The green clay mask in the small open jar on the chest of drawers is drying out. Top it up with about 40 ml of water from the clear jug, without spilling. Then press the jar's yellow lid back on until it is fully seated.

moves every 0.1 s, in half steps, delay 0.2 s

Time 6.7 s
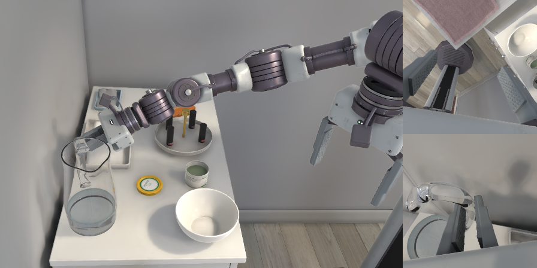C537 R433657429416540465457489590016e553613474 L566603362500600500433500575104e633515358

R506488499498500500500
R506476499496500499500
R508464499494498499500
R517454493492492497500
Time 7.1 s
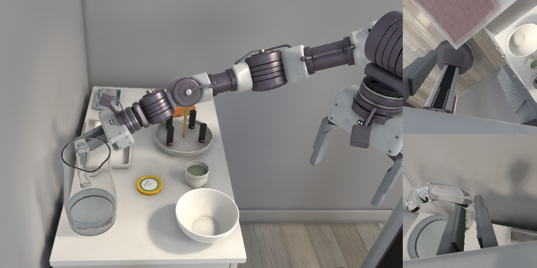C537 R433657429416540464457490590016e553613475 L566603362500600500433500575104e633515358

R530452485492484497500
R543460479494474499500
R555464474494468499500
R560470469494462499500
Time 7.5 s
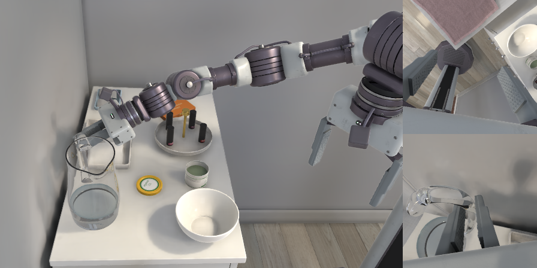C537 R435651427419541459451490587018e553611481 L566603362500600500433500575104e633515358

R564470466496460499500
R560468467501460504500
R558464467507462509500
R554458470510464515500
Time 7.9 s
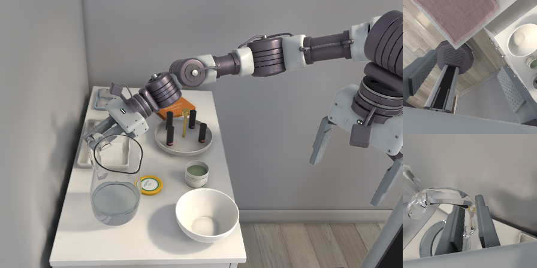C537 R446648421431541440431490572019e554607488 L566603362500600500433500575104e633515358

R553456474511466517500
R549456479509466517500
R546458483509466519500
R543458488509466521500
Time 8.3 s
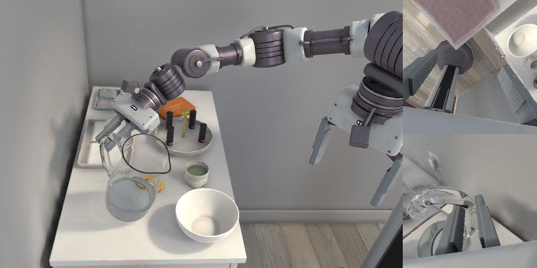C537 R455642416442540429418475552019e555603493 L566603362500600500433500575104e633515358

R541462490509468523500
R540464494507468523500
R538470498505468523500
R535478505504468526500
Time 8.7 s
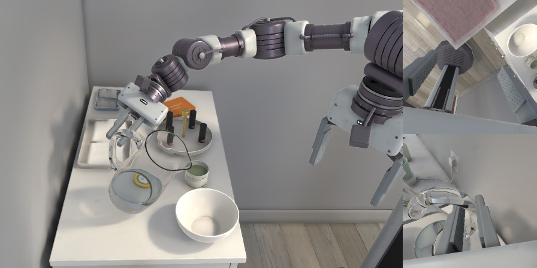C537 R462636413453537420415458531019e555598496 L566603362500600500433500575104e633515358

R532484509504470526500
R530486512504470526500
R529484516502470528500
R529486520500470528500
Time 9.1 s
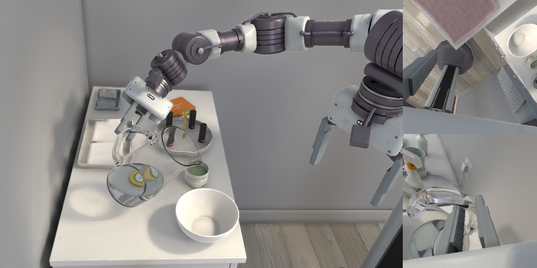C537 R467633414465533412419442511018e554596497 L566603362500600500433500575104e633515358

R528488526500470528500
R525490531498472529500
R521492535496474529500
R520500541494480529500
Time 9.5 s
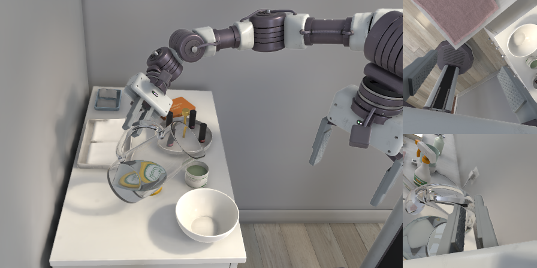C537 R471632418477528407431428495016e553593495 L566603362500600500433500575104e633515358

R517504548494486529500
R513508549496492529500
R511506545496498525500
R509504535497500521500
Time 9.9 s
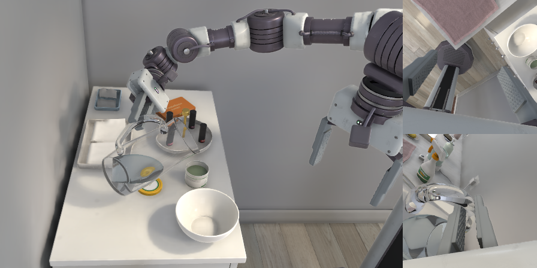C537 R473634426484521404448415490016e552594494 L566603362500600500433500575104e633515358

R510502529496500515500
R509498519498500510500
R510496511497500507500
hold
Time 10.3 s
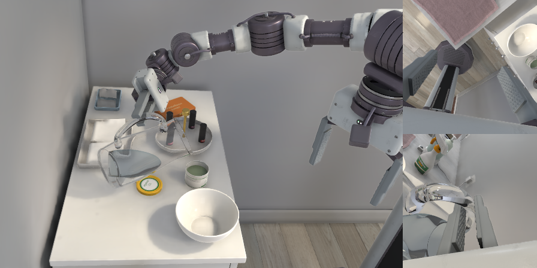C537 R473636433483517403460409491016e554597495 L566603362500600500433500575104e633515358

R508492501499500504500
hold
hold
R510492499
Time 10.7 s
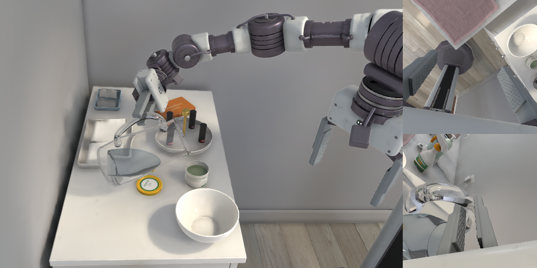C537 R473636434482516403461408492016e554597495 L566603362500600500433500575104e633515358

hold
hold
hold
hold
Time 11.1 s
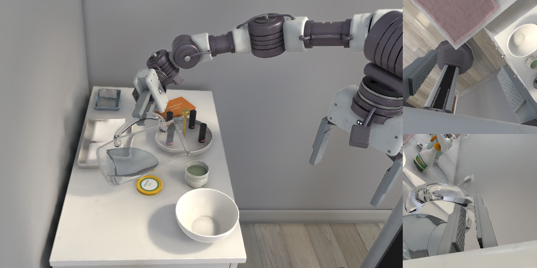C537 R473637434482516403462408492016e554597495 L566603362500600500433500575104e633515358

hold
hold
hold
hold
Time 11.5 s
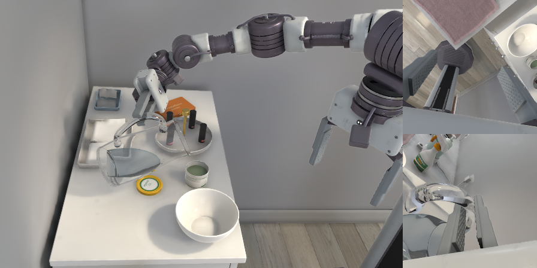C537 R473637434482516403462408492016e554597495 L566603362500600500433500575104e633515358

hold
hold
hold
hold
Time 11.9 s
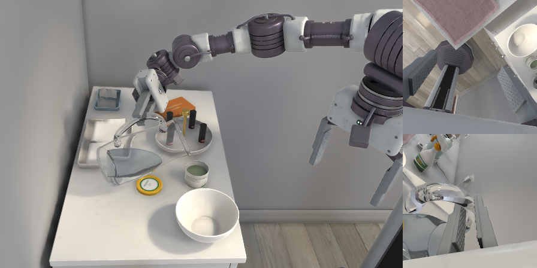C537 R473637434482516403462408492016e554597495 L566603362500600500433500575104e633515358

hold
hold
hold
hold
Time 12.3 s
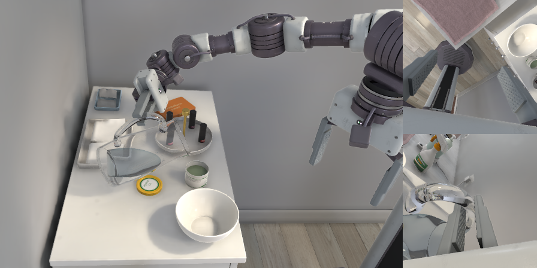C537 R473637434482516403462408492016e554597495 L566603362500600500433500575104e633515358

R512492498496500503500
R516494500494502503500
R522498499491502507500
R527502502492502511500
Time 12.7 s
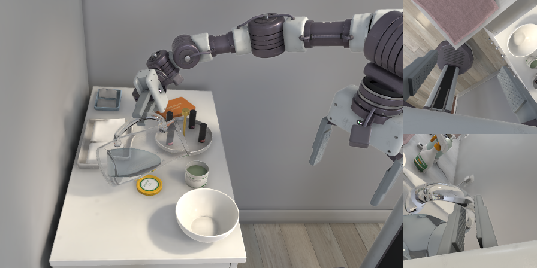C537 R473637434482515403462408492016e554598495 L566603362500600500433500575104e633515358

R531506504492500513500
R533506503492500515500
R533506503492500517500
R531506504492500517500
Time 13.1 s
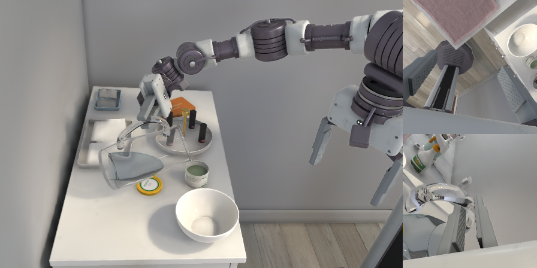C537 R476639434480509402468405497016e558603499 L566603362500600500433500575104e633515358

R529498504494500517500
R529488504494500517500
R527480504496500517500
R525480502496500515500
